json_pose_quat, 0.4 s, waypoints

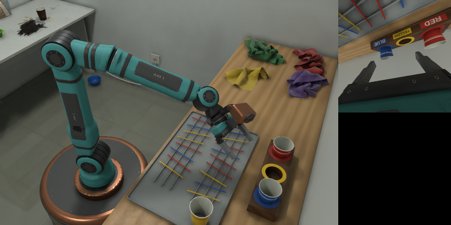R 618 384 146, 80 14 -59, -17 99 0, 110. Camera 1030 -277 977, -59 46 -67, 61 79 0
{"arm": {"position": [0.618, 0.384, 0.146], "rotation": [0.454, -0.075, 0.887, 0.040], "gripper": 0.110}}

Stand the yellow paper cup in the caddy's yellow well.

{"arm": {"position": [0.604, 0.213, 0.139], "rotation": [0.452, 0.032, 0.891, -0.017]}}
